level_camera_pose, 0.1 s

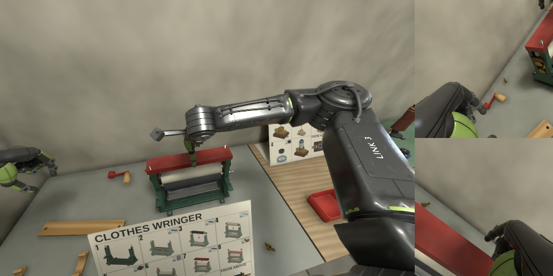R -58 384 379, -1 100 0, -26 -1 96, 59, tips 15 -4 125, 16 97 125, 6 44 75, -10 40 67, -21 39 60. L -433 333 228, 1 100 0, -18 0 -98, 21, tips 15 -21 124, 15 -73 125, 6 -43 74, -10 -40 66, -21 -39 59. Base. Head -14 40. Camera 670, 0 64 77, 100 0 0
R485596345499600500474499596059t500500500i500500500m500500500r500500500l500500500 L392583307501600500482500402021t500500500i500500500m500500500r500500500l500500500 B500500500 E500500

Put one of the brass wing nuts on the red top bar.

R493591340498600499464500593044t500511500i500488500r500500499 Lt500501500r500500499l500500499
